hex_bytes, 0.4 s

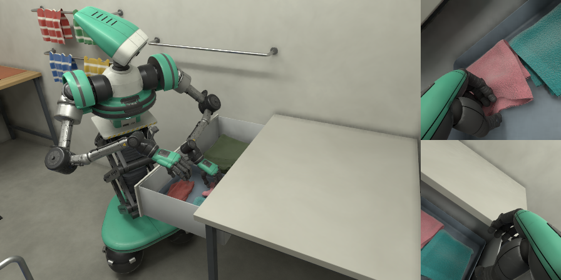R -143 738 1017, 30 95 3, 90 -27 -35, 60, tips 15 10 125, 21 84 126, 4 84 125, -12 85 121, -28 86 109. L -28 952 1208, 8 100 -3, -90 8 42, 19, tips 15 -31 124, 20 -65 125, 4 -65 125, -12 -66 121, -28 -65 109. Base. Camera 976, -2 50 87, 100 4 0

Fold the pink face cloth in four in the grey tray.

8008008008008008005FE8008008008008008008008008008008008008008008008038037FE800800800B197FE8328008117C37FB7FF7B97F78007C37FE8017BB800800800800
